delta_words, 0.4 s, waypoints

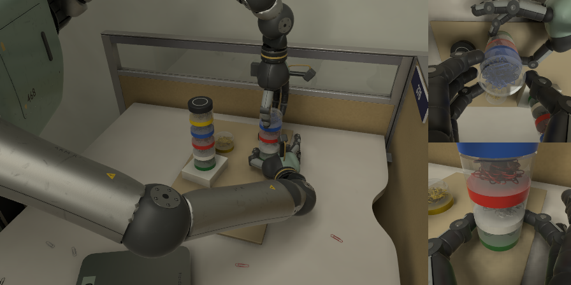R 125 570 743, -11 19 98, 99 -7 12, 51, tips 0 -35 144, 23 78 145, 0 33 147, -23 77 145. L 124 460 751, 1 100 0, -39 1 -92, 56, tips 0 39 145, 23 -27 147, 0 -35 147, -23 -25 147. Base. Camera 609, -3 59 81, 100 5 0

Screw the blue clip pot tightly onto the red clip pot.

R right 0 tipright 1 close 14t500529491i500500500m500454481r500500500 L right 0 tipnear 1 ccw 52 open 11t500507500i500490500m500495500r500488500 B500500500
